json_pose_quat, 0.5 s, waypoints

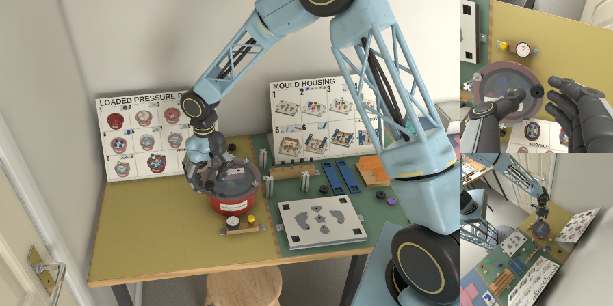R 680 -147 163, -1 0 -100, 67 74 -1, 40, tips 0 -32 176, 30 30 178, 0 31 178, -30 30 178. Camera 137 536 974, 43 -64 -64, -85 -53 -4
{"arm": {"position": [0.680, -0.147, 0.163], "rotation": [0.003, -0.359, -0.933, 0.002], "gripper": 0.040, "thumb": [0.000, -0.032, 0.176], "index": [0.030, 0.030, 0.178], "middle": [0.000, 0.031, 0.178], "ring": [-0.030, 0.030, 0.178]}}

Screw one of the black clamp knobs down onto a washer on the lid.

{"arm": {"position": [0.683, -0.148, 0.162], "rotation": [0.003, 0.139, -0.990, 0.003], "gripper": 0.041, "thumb": [0.000, -0.033, 0.176], "index": [0.030, 0.031, 0.178], "ring": [-0.030, 0.031, 0.178]}}
